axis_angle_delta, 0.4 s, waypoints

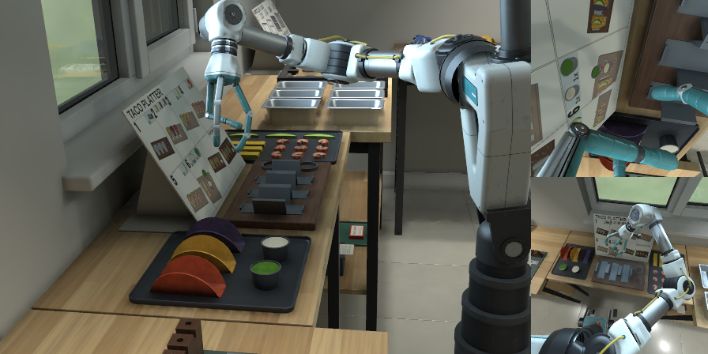R 584 -194 143, 6 46 -89, -88 44 17, 86, tips 0 53 154, 41 24 199, -41 24 199. Camera 385 1229 614, 6 -93 -36, -100 -5 -4

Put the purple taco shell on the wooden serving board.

position: 1.9 17.2 -0.8; rotation: -0.74 0.05 0.67 22.9; gripper: 8.5; thumb: 0.0 0.0 0.0; index: 0.0 0.0 0.0; middle: 0.0 0.0 0.0
